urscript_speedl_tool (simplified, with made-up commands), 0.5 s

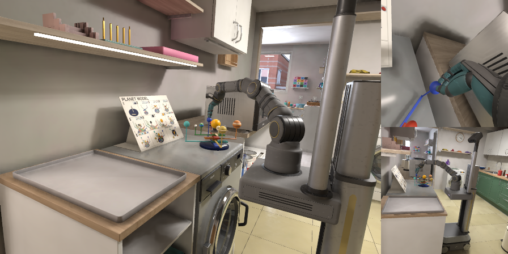R 134 196 1463, -14 99 -2, -13 0 99, 6, tips 13 29 104, 18 48 106, 3 48 106. Base. Camera 348, 1 18 98, 100 -5 0

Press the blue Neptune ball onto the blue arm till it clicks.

speedl(in_tool([-0.003, -0.001, 0.021, 0.00, 0.00, 0.00]), a=5)
rq_move(253)
set_thumb([0.001, 0.010, -0.002])
set_index([0.000, -0.005, -0.002])
set_middle([0.000, -0.004, -0.003])
set_base([0.000, 0.000, 0.000])
